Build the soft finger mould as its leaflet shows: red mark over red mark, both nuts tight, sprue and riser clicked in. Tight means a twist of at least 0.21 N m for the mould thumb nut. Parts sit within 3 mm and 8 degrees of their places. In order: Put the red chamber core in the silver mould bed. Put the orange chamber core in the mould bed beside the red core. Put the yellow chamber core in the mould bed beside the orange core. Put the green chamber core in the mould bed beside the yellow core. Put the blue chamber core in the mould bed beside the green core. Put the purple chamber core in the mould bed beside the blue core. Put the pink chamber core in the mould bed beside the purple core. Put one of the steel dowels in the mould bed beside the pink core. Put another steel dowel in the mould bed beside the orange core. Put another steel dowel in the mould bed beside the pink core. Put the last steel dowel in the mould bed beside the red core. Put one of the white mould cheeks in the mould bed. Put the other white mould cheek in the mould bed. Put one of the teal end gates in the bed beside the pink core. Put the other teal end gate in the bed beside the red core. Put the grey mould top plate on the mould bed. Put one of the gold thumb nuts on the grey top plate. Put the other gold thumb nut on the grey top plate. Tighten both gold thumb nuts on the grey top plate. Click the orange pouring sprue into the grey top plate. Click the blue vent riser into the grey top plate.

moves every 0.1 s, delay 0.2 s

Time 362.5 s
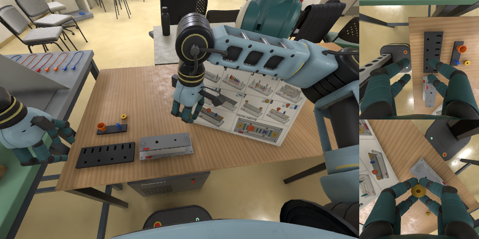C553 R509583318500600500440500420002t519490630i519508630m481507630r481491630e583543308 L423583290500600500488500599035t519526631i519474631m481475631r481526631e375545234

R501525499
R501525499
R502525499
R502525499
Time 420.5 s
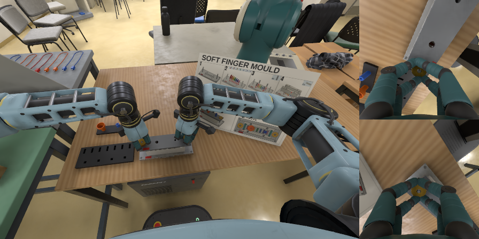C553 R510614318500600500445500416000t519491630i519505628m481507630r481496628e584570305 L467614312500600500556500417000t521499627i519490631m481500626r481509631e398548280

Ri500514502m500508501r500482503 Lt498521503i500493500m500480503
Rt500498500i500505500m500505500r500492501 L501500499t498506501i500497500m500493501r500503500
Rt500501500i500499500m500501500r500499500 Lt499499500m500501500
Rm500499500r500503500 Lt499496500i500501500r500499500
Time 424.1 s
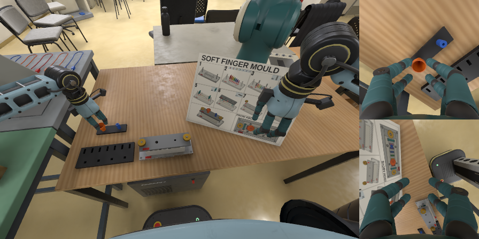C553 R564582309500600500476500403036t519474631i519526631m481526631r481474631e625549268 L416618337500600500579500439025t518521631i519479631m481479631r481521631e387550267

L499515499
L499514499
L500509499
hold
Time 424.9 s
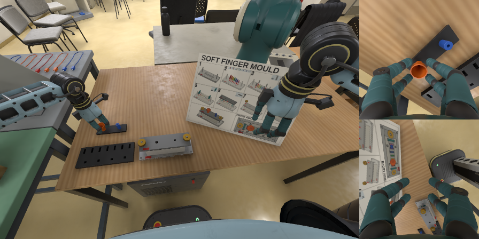C553 R564582309500600500476500403036t519474631i519526631m481526631r481474631e625549268 L416623337500600500579500439025t518521631i519479631m481479631r481521631e387552267

Lt500495500i500505500m500505500r500495500
Lt500495500i500505500m500505500r500495500
Lt500499500i500505500m500501500r500494500
Lt500498499i500503499m500504499r500497499
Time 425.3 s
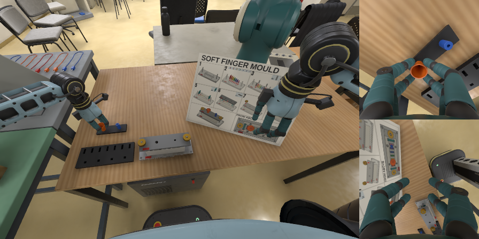C553 R564582309500600500476500403036t519474631i519526631m481526631r481474631e625549268 L416623337500600500579500439013t518514631i519485631m481484631r481515631e387552267

Lt500494497i500508496m500509496r500492496
Lt500491496i500512494m500514494r500488494
Li500512494r500487494
Lt500493498i500512495m500511496
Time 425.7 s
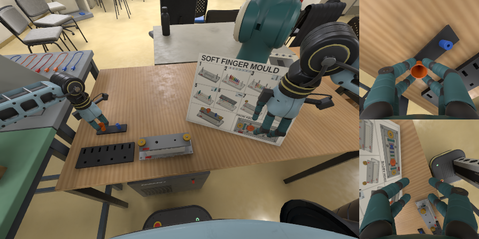C553 R564582309500600500476500403036t519474631i519526631m481526631r481474631e625549268 L416623337500600500579500439008t519512630i519488631m481487631r481513631e387552267

hold
hold
L506491497500497500500t499493497
L514483494500494500500
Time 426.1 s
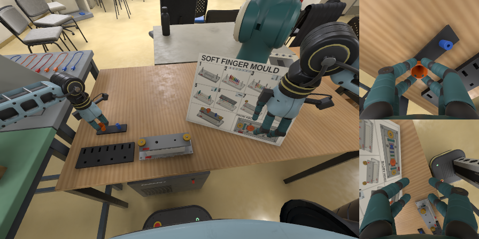C553 R564582309500600500476500403036t519474631i519526631m481526631r481474631e625549268 L416623337500600500579500439006t519511630i519488630m481489630r481512630e387552267

L531478488500489500500
L546478483500484500500
L556478480500481500500
L558479479500480500500
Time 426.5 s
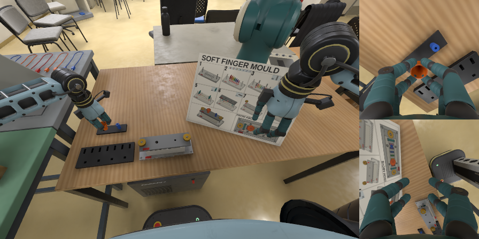C553 R564582309500600500476500403036t519474631i519526631m481526631r481474631e625549268 L423618334500600501584500446006t519510630i519488630m481488630r481512630e387551267

L559479478499480500500
L559479478499479499500e518488520
Re500500501 L559479478499479499500e521488522
L559479478500479499500e524487523
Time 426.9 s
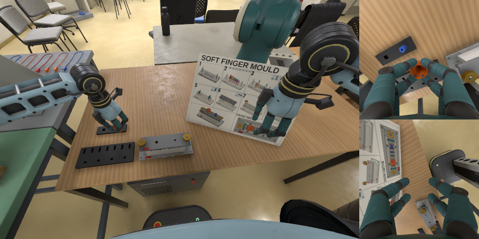C553 R564582309500600500476500403036t519474631i519526631m481526631r481474631e625549268 L443610327499600501595501469006t519510630i519488630m481488630r481512630e390548271

L559479478500480499500e527489524
L558481478500480500500
L553489479499481500500
L545499482499483499500
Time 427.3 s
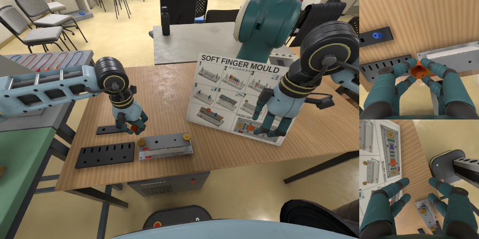C553 R564582309500600500476500403036t519474631i519526631m481526631r481474631e624549268 L464602320499600501600501494006t519510630i519488630m481488630r481512630e398543279

L530512488500489499500
L516520493
L505517497
L500509498500500499500
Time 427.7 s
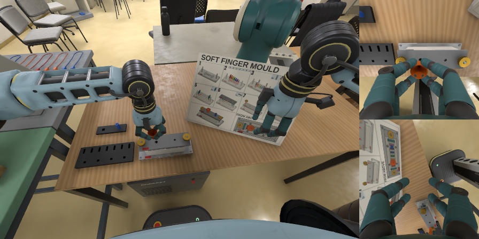C553 R564582309500600500476500403036t519474631i519526631m481526631r481474631e624549268 L479603315499600500599501513006t519510630i519488630m481488630r481512630e408542287

L499502499
hold
hold
L499500499
L499502499
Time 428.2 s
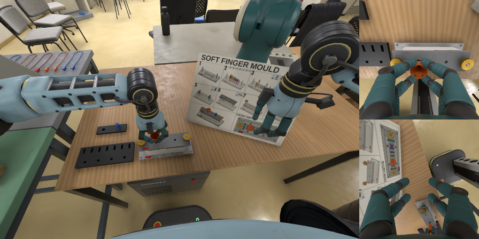C553 R564582309500600500476500403036t519474631i519526631m481526631r481474631e624549268 L480607314500600500599500513006t519510630i519488630m481488630r481512630e409544288

L498504499500499500500
L499504499
L499504499
L499503499
L499503499
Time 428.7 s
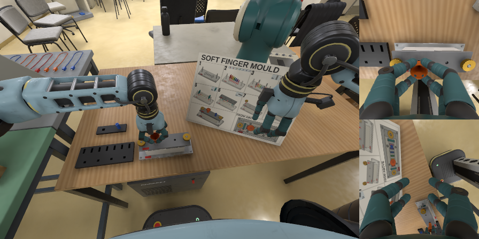C553 R564582309500600500476500403036t519474631i519526631m481526631r481474631e624549268 L480608314500600500599500514006t519510630i519488630m481488630r481512630e409545287

L499502499
L500502499
L500502499
L499503499
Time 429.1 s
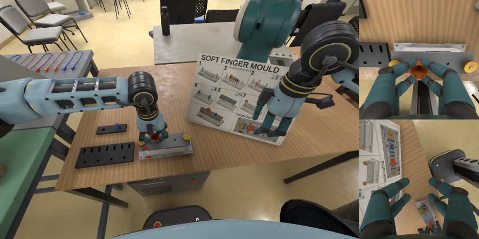C553 R564582309500600500476500403036t519474631i519526631m481526631r481474631e624549268 L480609314499600500599501514006t519510630i519488630m481488630r481512630e409545288

L499503499
hold
hold
hold
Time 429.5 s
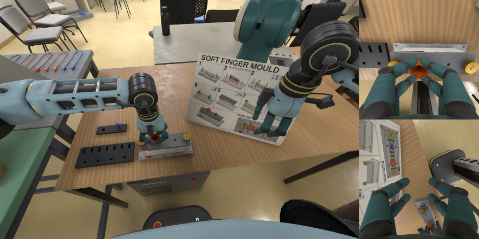C553 R564582309500600500476500403036t519474631i519526631m481526631r481474631e624549268 L480610314500600500599500514005t519510630i519488630m481488630r481511630e409546288

hold
L500499500
L499498500
hold
L499498499
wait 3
Lt499498499i500507497m500506497r500494497
Lt499506501i500497500m500497500r500503500
Lt499511501i500491501m500491501r500510501
Lt500511501i500490501m500490501r500510501
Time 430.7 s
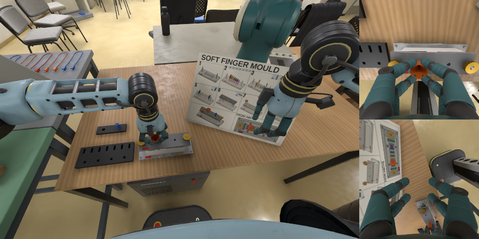C553 R564582309500600500476500403036t519474631i519526631m481526631r481474631e624549268 L480610314499600500599501514007t519511630i519488630m481488630r481512630e409546288

Lt500509501i500490501m500490501r500509501
Lt500503500i500495500m500495500r500504500
Li500499500m500499500r500501500
Lt500499500
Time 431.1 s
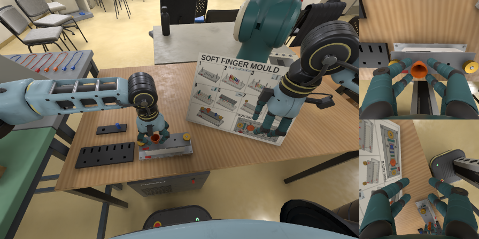C553 R564582309500600500476500403036t519474631i519526631m481526631r481474631e624549268 L480609314500600500599500514029t519523631i519478631m481478631r481522631e409545288

L500499499t500499500
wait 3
L498490499
L496481500t500499500i500502500m500502500r500498500
L486479505i500501500m500501500r500499500
L474485510r500499500
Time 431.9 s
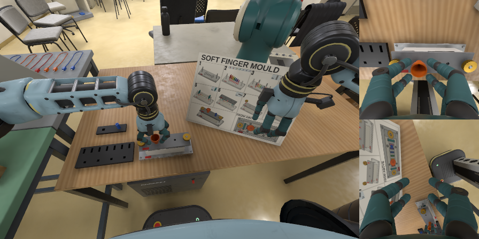C553 R564582309500600500476500403036t519474631i519526631m481526631r481474631e624549268 L480607314500600500599500514028t519522631i519478631m481478631r481522631e409545287

L461497516
L452507520
L447514522
L447515522
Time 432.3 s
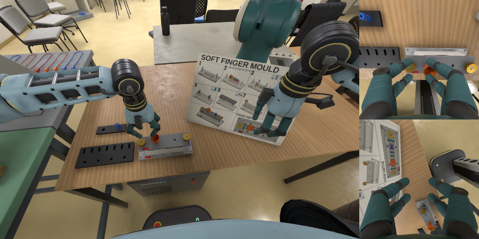C553 R564582309500600500476500403036t519474631i519526631m481526631r481474631e624549268 L470603319500600500599500514026t519521631i519479631m481479631r481521631e403543284

L447515521e480506482
L447515521e484503484
L447515521
L451515521
